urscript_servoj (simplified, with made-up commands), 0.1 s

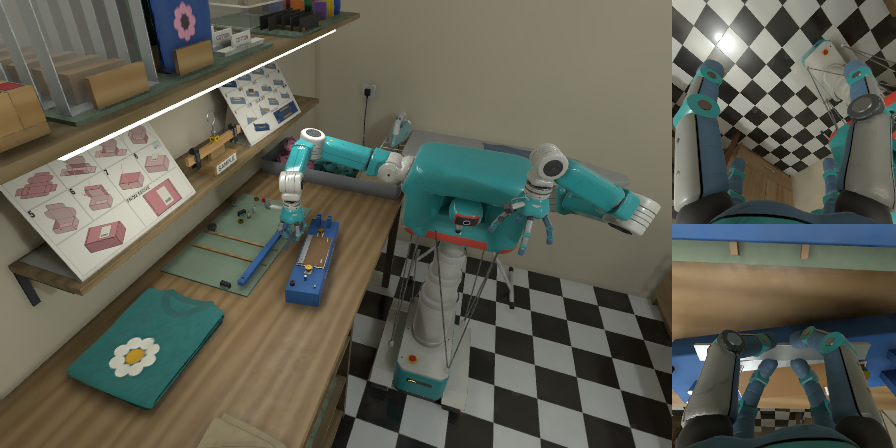R joints 1 101 2 104 -80 88 58, 349 -548 939, -1 -1 -100, -72 69 0, 22, tips 0 -17 122, 17 0 122, 0 18 122, -18 0 122. L joints 107 47 -53 94 -66 115 -11, 399 131 1164, 1 0 -100, 0 -100 0, 126, tips 0 73 123, 73 0 123, 0 -73 123, -73 0 123. Torso joints 383. Base. Camera 1345 -96 1773, -78 -23 -58, -31 95 4
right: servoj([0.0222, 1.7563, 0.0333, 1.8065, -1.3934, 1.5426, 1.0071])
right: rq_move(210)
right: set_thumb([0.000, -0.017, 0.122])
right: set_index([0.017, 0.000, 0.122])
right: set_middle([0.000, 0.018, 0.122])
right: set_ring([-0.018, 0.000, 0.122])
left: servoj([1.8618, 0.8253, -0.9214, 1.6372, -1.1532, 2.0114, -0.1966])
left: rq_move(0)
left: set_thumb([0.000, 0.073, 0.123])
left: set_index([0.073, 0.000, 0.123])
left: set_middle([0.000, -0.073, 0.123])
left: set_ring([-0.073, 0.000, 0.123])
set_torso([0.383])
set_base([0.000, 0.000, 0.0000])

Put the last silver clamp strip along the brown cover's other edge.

right: servoj([0.1373, 1.7477, -0.0380, 1.9658, -1.3851, 1.5485, 1.1271])
right: rq_move(239)
right: set_thumb([0.000, -0.001, 0.113])
right: set_index([-0.009, 0.000, 0.106])
right: set_middle([0.000, -0.009, 0.105])
right: set_ring([0.007, 0.000, 0.106])
set_base([0.000, 0.000, 0.0001])
